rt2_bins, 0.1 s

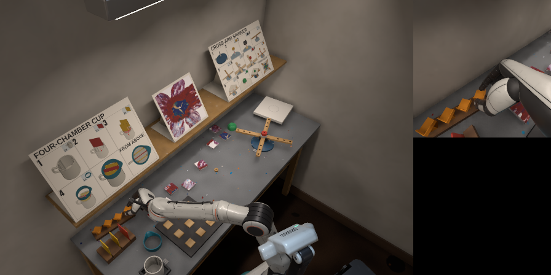R 685 426 861, 34 58 -74, 81 -58 -8, 13, tips 21 42 176, 22 91 179, 9 62 92, -14 58 82, -31 59 74. Base. Camera -251 599 2202, 60 -39 -70, -55 -84 0

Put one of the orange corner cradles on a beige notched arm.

0 127 128 132 128 128 128 254 128 127 128 128 128 128 128 129 128 128 129 128 128 128 128 128 128 128
